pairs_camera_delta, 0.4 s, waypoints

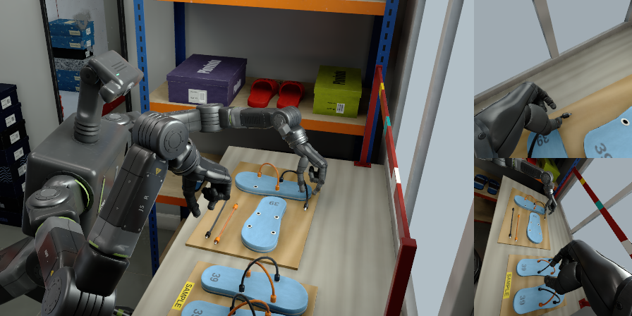R -66 99 926, -3 89 46, 73 -30 62, 11, tips 15 29 124, 15 65 125, 6 44 74, -10 40 66, -21 39 60. L 214 93 1376, -14 98 14, -94 -18 29, 10, tips 15 -29 125, 15 -64 126, 7 -43 74, -10 -40 66, -21 -39 59. Base. Camera 766, 3 -89 -45

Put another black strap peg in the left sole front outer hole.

R: position x=+0 y=+0 z=+0 grip=-1 thumb thumb_x=+0 thumb_y=+0 thumb_z=+0 index index_x=+0 index_y=+0 index_z=+0 middle middle_x=+0 middle_y=+0 middle_z=-1 ring ring_x=+0 ring_y=+0 ring_z=+0 little little_x=+1 little_y=+0 little_z=-1 | L: position x=-6 y=+44 z=+6 rotation rx=-0.7 ry=+0.2 rz=+0.7 grip=+1 thumb thumb_x=+0 thumb_y=+0 thumb_z=+0 index index_x=+0 index_y=+0 index_z=+0 middle middle_x=+0 middle_y=+0 middle_z=+0 ring ring_x=+0 ring_y=+0 ring_z=+0 little little_x=+1 little_y=+0 little_z=+0 | base forward=+0 left=+0 turn_left=+0.0
